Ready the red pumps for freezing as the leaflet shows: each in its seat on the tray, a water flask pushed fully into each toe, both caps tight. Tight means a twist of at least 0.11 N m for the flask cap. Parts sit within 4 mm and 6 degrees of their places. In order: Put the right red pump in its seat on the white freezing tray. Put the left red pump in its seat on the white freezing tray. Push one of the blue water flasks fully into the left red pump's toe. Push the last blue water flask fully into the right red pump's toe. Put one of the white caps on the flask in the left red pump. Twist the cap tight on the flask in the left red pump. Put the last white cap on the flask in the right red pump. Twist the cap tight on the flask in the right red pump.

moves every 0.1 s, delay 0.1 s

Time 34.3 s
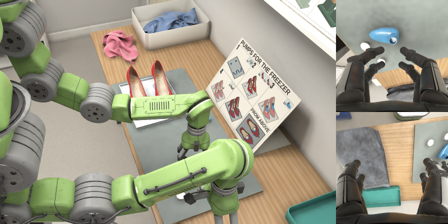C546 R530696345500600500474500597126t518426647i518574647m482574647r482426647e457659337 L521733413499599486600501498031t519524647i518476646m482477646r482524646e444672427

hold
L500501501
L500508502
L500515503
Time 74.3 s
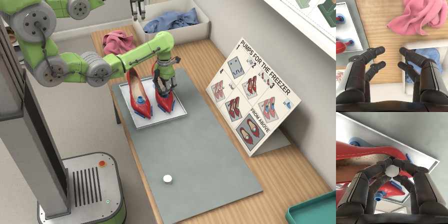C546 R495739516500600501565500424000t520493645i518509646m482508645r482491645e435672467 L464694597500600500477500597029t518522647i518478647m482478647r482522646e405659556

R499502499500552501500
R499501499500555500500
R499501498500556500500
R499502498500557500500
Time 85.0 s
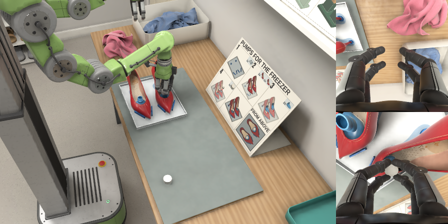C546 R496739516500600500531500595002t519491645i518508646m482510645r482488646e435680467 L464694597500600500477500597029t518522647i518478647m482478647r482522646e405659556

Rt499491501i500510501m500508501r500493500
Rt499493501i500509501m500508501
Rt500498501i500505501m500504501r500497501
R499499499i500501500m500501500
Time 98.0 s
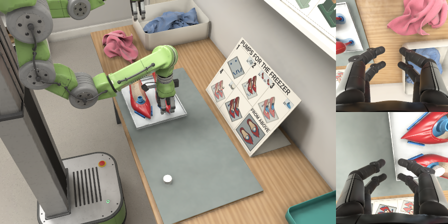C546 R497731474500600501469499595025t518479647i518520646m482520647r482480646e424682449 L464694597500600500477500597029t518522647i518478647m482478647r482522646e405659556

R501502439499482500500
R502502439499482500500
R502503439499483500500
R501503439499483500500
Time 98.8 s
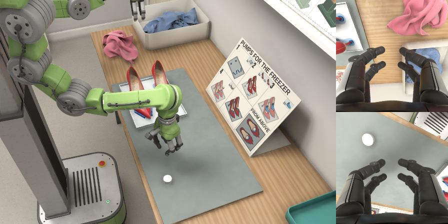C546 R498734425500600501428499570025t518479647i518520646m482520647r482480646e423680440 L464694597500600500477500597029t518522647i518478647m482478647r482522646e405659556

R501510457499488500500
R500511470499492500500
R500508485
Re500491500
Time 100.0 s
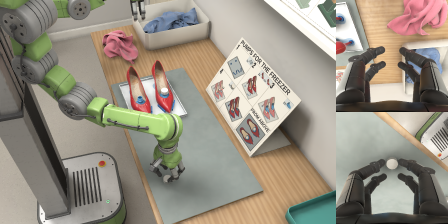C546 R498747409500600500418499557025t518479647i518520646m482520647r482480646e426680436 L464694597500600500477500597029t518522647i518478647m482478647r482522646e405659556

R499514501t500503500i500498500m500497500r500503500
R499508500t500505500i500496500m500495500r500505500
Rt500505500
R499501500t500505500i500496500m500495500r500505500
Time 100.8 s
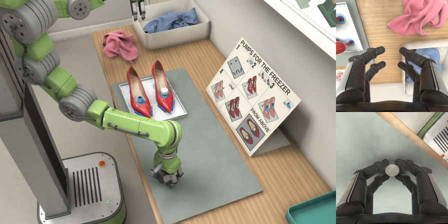C546 R498752409500600499418501557010t518488647i518514646m482513647r482488647e426681436 L464694597500600500477500597029t518522647i518478647m482478647r482522646e405659556

Rt500502499i500499500m500497499r500502499
Rt500505498i500494498m500492497r500506497
Rt500509497i500490496m500487495r500510495
hold
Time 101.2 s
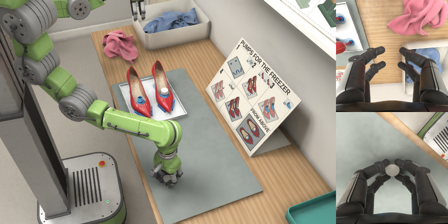C546 R498752409500600499418501557007t519490646i518513646m482512647r482490646e426681436 L464694597500600500477500597029t518522647i518478647m482478647r482522646e405659556

Rr500510496
Rm500490496
hold
Ri500491496
R499499501
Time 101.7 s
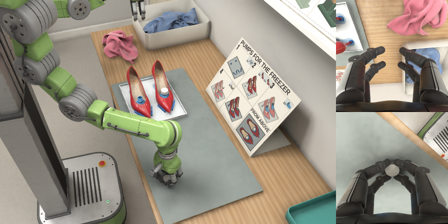C546 R498752409500600499418501557005t519491646i518512646m482511646r482491646e426681436 L464694597500600500477500597029t518522647i518478647m482478647r482522646e405659556

hold
hold
hold
R499492500
R499484500
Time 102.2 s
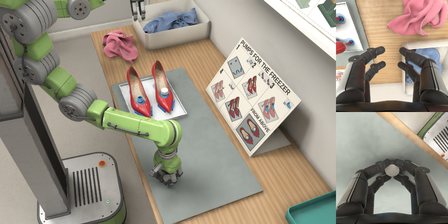C546 R498752410500600499418501557005t519491646i518511646m482510646r482490646e425681437 L464694597500600500477500597029t518522647i518478647m482478647r482522646e405659556

R499478500
R499478500
R499485500
hold
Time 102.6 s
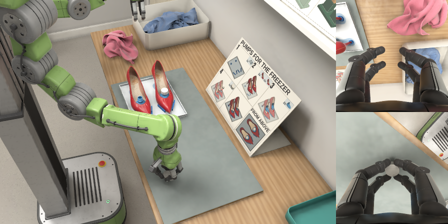C546 R498743410501600499418501557005t519491646i518511646m482510646r482490646e425680437 L464694597500600500477500597029t518522647i518478647m482478647r482522646e405659556

hold
hold
R497493506500493500500
R494486515500485500500
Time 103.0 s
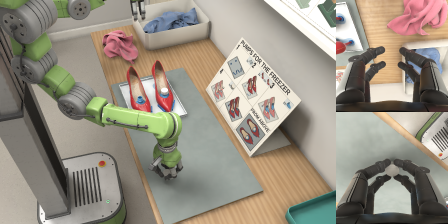C546 R497741411501600500415501552005t519491646i518511646m482510646r482490646e425680437 L464694597500600500477500597029t518522647i518478647m482478647r482522646e405659556

R490481528500474500500
R486480540501465500500
R483480549501456501500
R482481554501451501500
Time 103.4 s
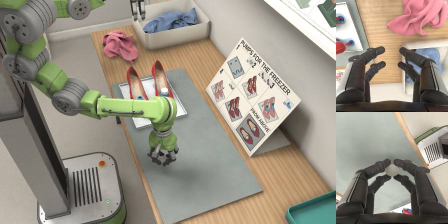C546 R492733428500600500400500503005t519491646i518511646m482510646r482490646e417678441 L464694597500600500477500597029t518522647i518478647m482478647r482522646e405659556

R482482556500449500500
R482483556501449500500
R481485555501449501500
R481486555501449501500
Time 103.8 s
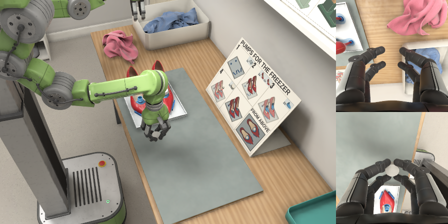C546 R486727448500600500418500443005t519491646i518511646m482510646r482491646e409674444 L464694597500600500477500597029t518522647i518478647m482478647r482522646e405659556

R481487556501448500500
R481487556501448501500
R481488556501448501500
R481489556501449501500t499507497i501492497m501491497
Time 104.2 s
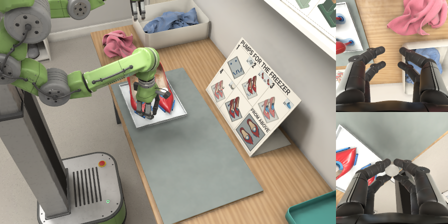C546 R478722474500600499486499401005t519491646i518511646m482510646r482491646e407670444 L464694597500600500477500597029t518522647i518478647m482478647r482522646e405659556

R481491556502449500500
R482492555502449500500
R483494552501452500500
R484497548501457501500
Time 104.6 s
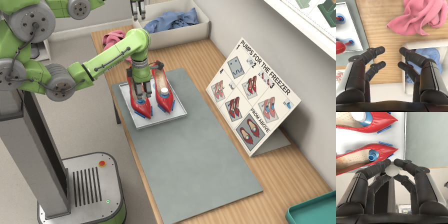C546 R472719493500600499545499411005t519491646i518511646m482510646r482491646e411667447 L464694597500600500477500597029t518522647i518478647m482478647r482522646e405659556

R487502537501466501500
R491506525501477500500
R495505512501488500500
hold
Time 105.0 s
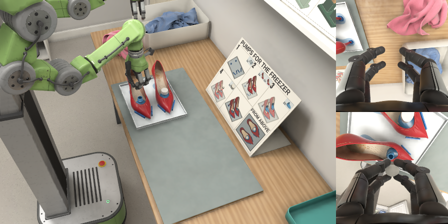C546 R468721505500600499574500433005t519491646i518511646m482510646r482491646e414667451 L464694598500600500477500597029t518522647i518478647m482478647r482522646e405659556

hold
R499500499501500500500
hold
hold
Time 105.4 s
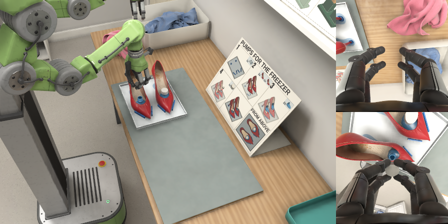C546 R468721505500600500574501433005t519491646i518511646m482510646r482491646e413667451 L464694597500600500477500597029t518522647i518478647m482478647r482522646e405659556

R500510499e500498499 Le501501500
R500522499
R500531499
R500532499
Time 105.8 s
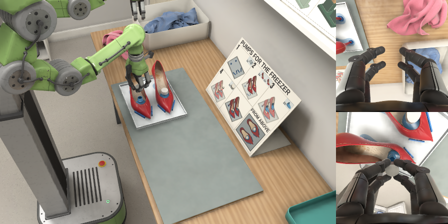C546 R468728505499600500574501433004t519491646i518511646m482510646r482491646e413668451 L464694597500600500478500597029t518522647i518478647m482478647r482522646e405659556

R500527499
R500521499
R499515499
R499511499
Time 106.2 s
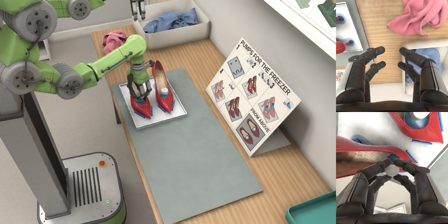C546 R468738505499600500574501433004t519491646i518511646m482510646r482491646e414672451 L464694597500600500477500597029t518522647i518478647m482478647r482522646e405659556

R499506499
R499502499500500499500
R499502499i501492497m501492496r501508497
Ri501493497m501492496r501508497
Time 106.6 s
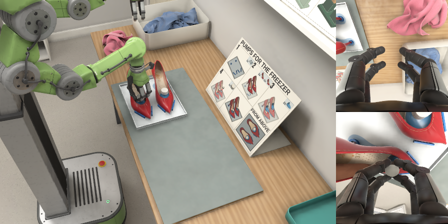C546 R468739505500600500574500433004t519491646i518511646m482509646r482491646e413672451 L464694597500600500477500597029t518522647i518478647m482478647r482522646e405659556

R499501499500503500500i501492497m501492497r501508497
R499501499500519500500i501493497m501492497r501508497
R499502500500537500500t499507497i501493498m501492497r501508497
R499502501500549500500i501493498m501492497r501508497
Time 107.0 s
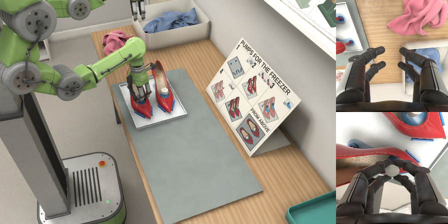C546 R468739505500600500548500412004t519492646i518511646m482510646r482491646e413673451 L464694597500600500477500597029t518522647i518478647m482478647r482522646e405659556

R499501501501553500500i501493498m501491497r501508497
R500501501501555500500i501492497m501491497r501508497
R499502500500555501500i501492497m501491497r501508497
R499502500500555501500i501492497m501491496r501508497
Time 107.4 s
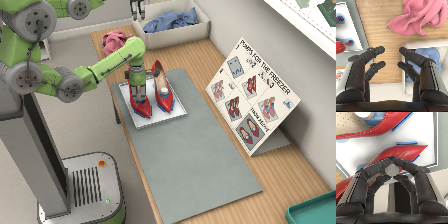C546 R469739506500600500474500403004t519492646i518512646m482510646r482492646e414676451 L464694597500600500477500597029t518522647i518478647m482478647r482522646e405659556

R499502500500555501500i501492497m501491496r501508497
R499501499500555500500i502492497m501491496r501508497
R499501499500555500500i502492497m502491496r502508496
R498502499500555500500i502492497m502491496r502508496
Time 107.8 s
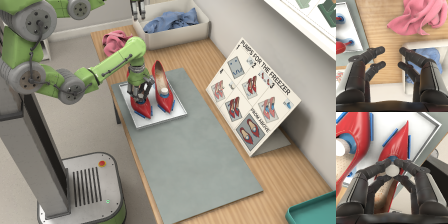C546 R469739506501600500414501449004t519492646i518511646m482510646r482492646e414678451 L464694597500600500477500597029t518522647i518478647m482478647r482522646e405659556

R498502499500555501500i502492497m502491496r502508496
R499501499501555501500i502493497m502491497r502508497
R499501499501555501500i502493498m502492497r502508497
R499501499500555500500i502493498m502491497r502508497
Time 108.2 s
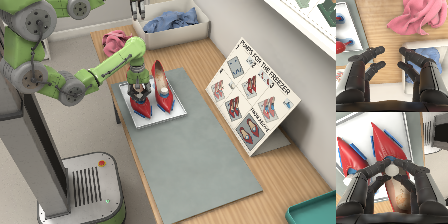C546 R469739506500600501403500523004t519492646i518512646m482510646r482491646e414680451 L464694597500600500477500597029t518522647i518478647m482478647r482522646e405659556

R499502499500555500500i502492497m502491496r502508497
R499502499500555501500i502492497m502491496r502508497
R499501499500554501500i502492497m502491496r502508497
R499501499500555500500i502492497m502491496r502508496
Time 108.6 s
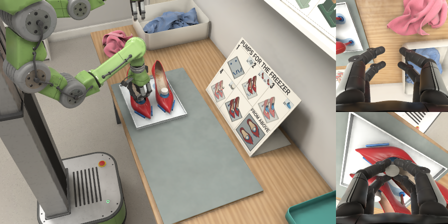C546 R469740506500600500445500584004t519492646i518512646m482510646r482492646e414682452 L464694597500600500477500597029t518522647i518478647m482478647r482522646e405659556

R499501499500555500500i502492497m502491496r502508496
R498502499501555500500i502492497m502491496r502508496
R498501499501554500500i502492497m502492496r502507497
R499501499500553500500i502492497m502492497r502507497
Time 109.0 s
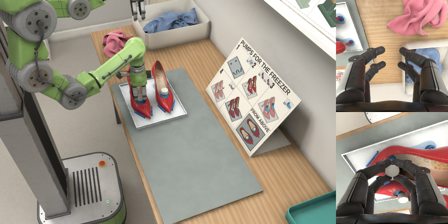C546 R469740506501600500509499600004t519492646i518511646m482509646r482492645e414684451 L464694597500600500477500597029t518522647i518478647m482478647r482522646e405659556

R499501499500546501500i502492497m502492497r502507497
R499500499500521501500i502492497m502492497r502507497
R499499499500495500500t499505498i502494498m502494498r501506498
R499499499500489500500t500502499i501498499m501498499r501502499
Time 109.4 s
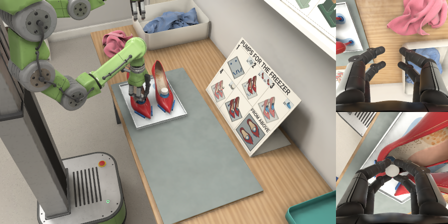C546 R469740506500600500541500591004t519492646i518512646m482510646r482492645e414685452 L464694597500600500477500597029t518522647i518478647m482478647r482522646e405659556

R499499499500494500500t500499500i500501500m500501500r500499500
Rt500499500i500501500m500501500r500499500
Rt500498500i500501500m500502500r500498500
Rt499497500i500502500m500502500r500498500
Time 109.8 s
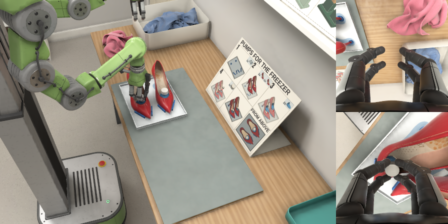C546 R469740506500600500536500593008t520490646i518513646m482511646r482490645e414685452 L464694597500600500477500597029t518522647i518478647m482478647r482522646e405659556

Rt499493500i500505500m500506500r500494500
Rt499492500i500507500m500507500r500492501
Rt499492500r500491501
Rt500497501i500502501m500503501r500496501
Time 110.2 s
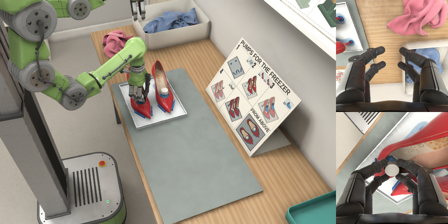C546 R469740506500600500536500593023t518481646i518520646m482518646r482482646e414685452 L464694597500600500477500597029t518522647i518478647m482478647r482522646e405659556

Rt500500501i500499501
hold
Rt500501500i500498500
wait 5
R499497499500488500500
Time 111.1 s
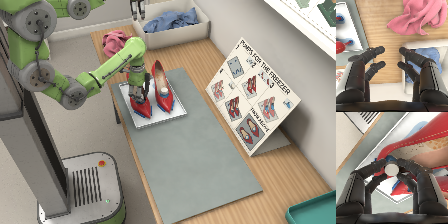C546 R469739506500600500535500594020t519482647i518518647m482518647r482482647e414685452 L464694597500600500477500597029t518522647i518478647m482478647r482522646e405659556

R499494499500473500500
R499493499500459499500
R499495499500451500500
R499497499500447500500
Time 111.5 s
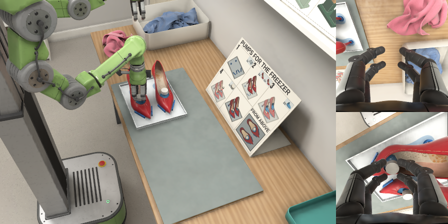C546 R469737506500600500476500597020t519482647i518518647m482518647r482482647e414683451 L464694597500600500477500597029t518522647i518478647m482478647r482522646e405659556

R499499499500446500500
R499499499500446500500
R500499499500445500500
R500499499500445499500
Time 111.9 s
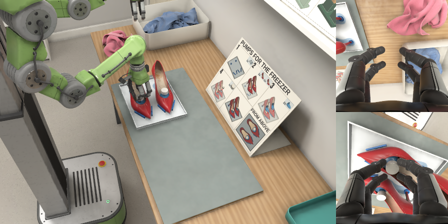C546 R469737506500600500421500561020t519482647i518518647m482518647r482482647e414681451 L464694597500600500477500597029t518522647i518478647m482478647r482522646e405659556

R499500499500445499500
R499499499500445500500
R499499499500446500500
R499499499500446500500
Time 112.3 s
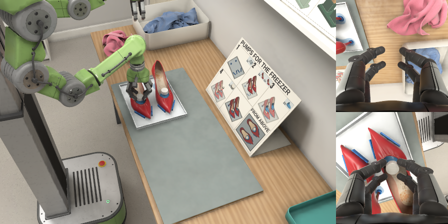C546 R469737505500600500402500479020t519482647i518518647m482518647r482482647e414680451 L464694597500600500477500597029t518522647i518478647m482478647r482522646e405659556

R499499500500445499500
R499499499500445499500
R499499499500445500500
R499499499500446500500
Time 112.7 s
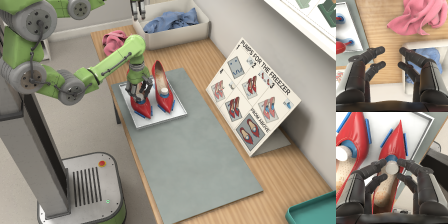C546 R469737506500600500437500422020t519482647i518518647m482518647r482482647e414678451 L464694597500600500477500597029t518522647i518478647m482478647r482522646e405659556

R499500499500446500500
R499500499500446500500
R499499500500446500500
R499499499500446499500
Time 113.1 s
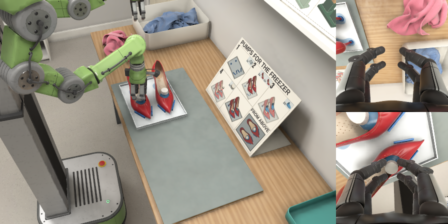C546 R468737506500600500509500400020t519482647i518518647m482518647r482482647e414675451 L464694597500600500477500597029t518522647i518478647m482478647r482522646e405659556

R499499499500445499500
R499500499500445500500
R499502499500447500500
R500504499500454500500
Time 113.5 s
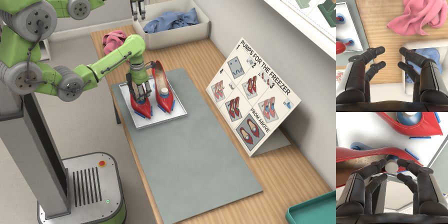C546 R468737505500600500576499434020t519482647i518518647m482518647r482482647e413673451 L464694597500600500477500597029t518522647i518478647m482478647r482522646e405659556

R500504500500464500500t500503500i500497500m500497500r500503500
R499503500500480500500t500505500i500494500m500495500r500505500
R499501499t500505500m500494500
R499500499500499500500t500505500i500494500m500494500r500505500
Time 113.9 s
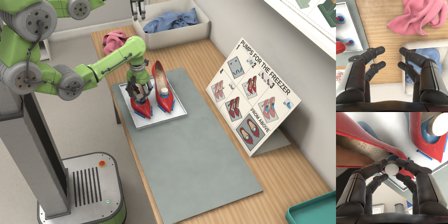C546 R468739506500600500593500463011t519486647i518513647m482514647r482486647e414673451 L464694597500600500477500597029t518522647i518478647m482478647r482522646e405659556

Rt500505500i500494500m500494500r500505500
Rt500501500i500497500m500494500r500505500
Rt500503499i500496498m500496498r500503499
Rt500506497i500491495m500491495r500508496
Rt500509496i500488494m500489494r500511495
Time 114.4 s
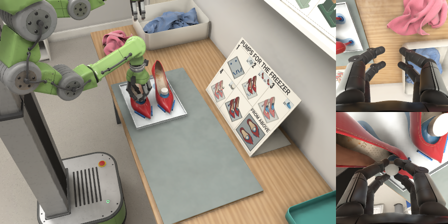C546 R468739506500600500593500463008t519488647i518511647m482511647r482488647e414673451 L464694597500600500477500597029t518522647i518478647m482478647r482522646e405659556

hold
Ri500490496
hold
hold
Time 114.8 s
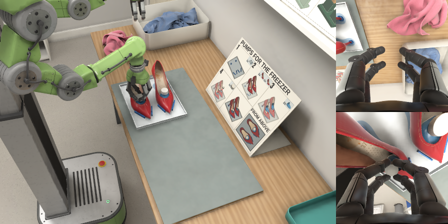C546 R468739506500600500593500463002t519491646i518509646m482509646r482489646e414673451 L464694597500600500477500597029t518522647i518478647m482478647r482522646e405659556

R500500499501519500500
R500501499501539500500
R499501499500550500500
R499501499500552500500
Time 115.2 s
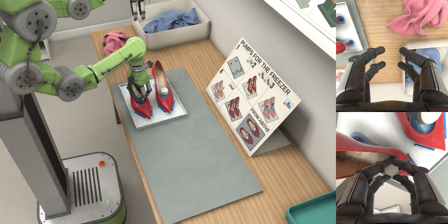C546 R469739506500600500562500421002t519491646i518509646m482509645r482489646e414674451 L464694597500600500477500597029t518522647i518478647m482478647r482522646e405659556

R499501498500554500500
R499500498500554500500
R498500498500554500500
R498500499500554500500
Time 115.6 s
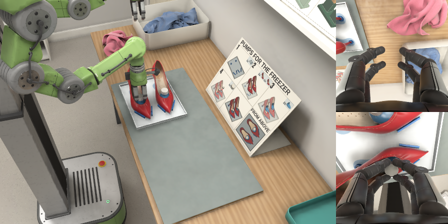C546 R468739505500600500500500400002t519491646i518509645m482509645r482489646e413677451 L464694597500600500477500597029t518522647i518478647m482478647r482522646e405659556

R499500499500554500500
R499500499500554500500
R499501499500554500500
R499500500500554500500
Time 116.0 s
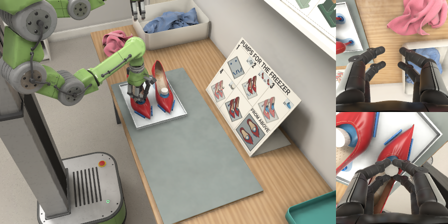C546 R468739505500600500431500428002t519491646i518508645m482509645r482489646e413679451 L464694597500600500477500597029t518522647i518478647m482478647r482522646e405659556

R499500499500554500500
R499500499500554500500
R500500499501554500500
R499501500501554500500
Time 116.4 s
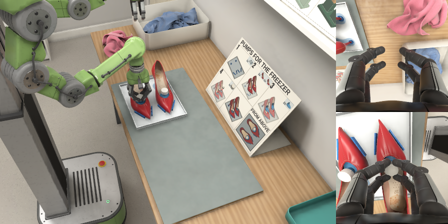C546 R468739506500600500400500496002t519491646i518508645m482509645r482489646e413681451 L464694597500600500477500597029t518522647i518478647m482478647r482522646e405659556

R499500499500553500500
R499500499500553500500
R500501499500554500500
R500501500501554501500
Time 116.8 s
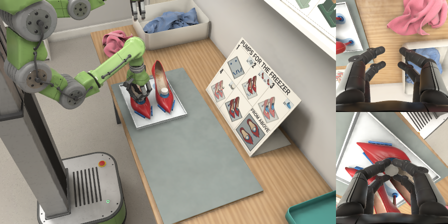C546 R468739506501600500425501566002t519491646i518508645m482509645r482489646e413683451 L464694597500600500477500597029t518522647i518478647m482478647r482522646e405659556

R500500499501554501500
R499500499500554500500
R499500499500554500500
R499500499500553500500
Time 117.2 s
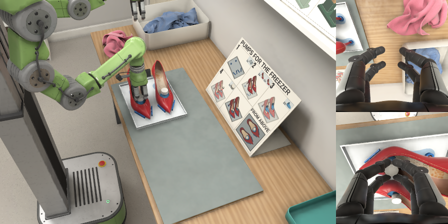C546 R468740506500600500491500600002t519491646i518508645m482509645r482490646e414685451 L464694597500600500477500597029t518522647i518478647m482478647r482522646e405659556

R500500499500552500500
R499500499500546500500
R499499499501520500500
R499498499501495500500
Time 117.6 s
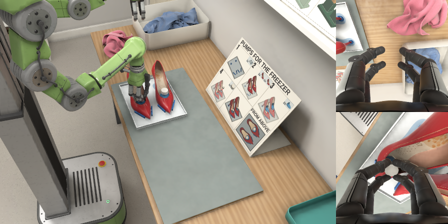C546 R468740506500600500544500590002t519491646i518509646m482509645r482490646e414686452 L464694597500600500477500597029t518522647i518478647m482478647r482522646e405659556

R500498499500488500500t499502499i500495498m500495498r500505498
R500498499t499496500i500503500m500503500r500498500
Rt499492501i500509501m500508501r500493501
Rt499492501i500510501m500509501r500493500
